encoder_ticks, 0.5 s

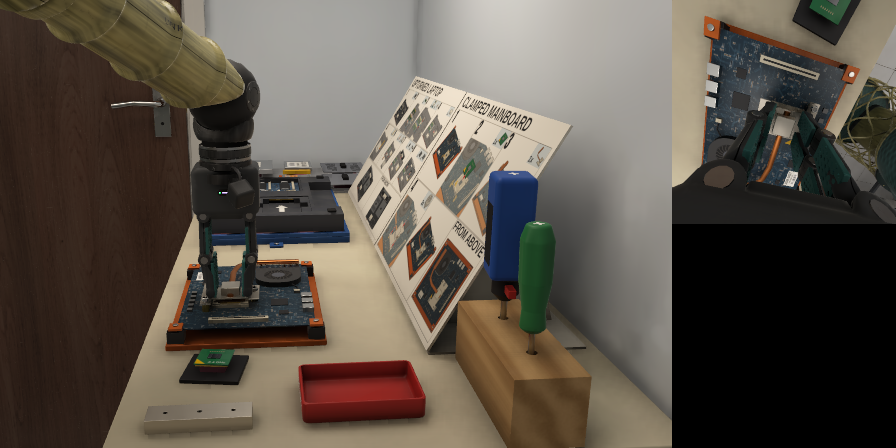R joints 132 15 66 114 -55 -66 -25, 545 118 57, 0 0 -100, -95 -31 0, 32. Torso joints 424. Base. Camera 874 -703 365, -22 94 -26, 97 22 0
3548,2216,2796,3347,1425,1292,1760,32,424,0,0,2048

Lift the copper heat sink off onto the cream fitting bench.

3548,2216,2796,3347,1424,1293,1760,0,424,0,0,2048
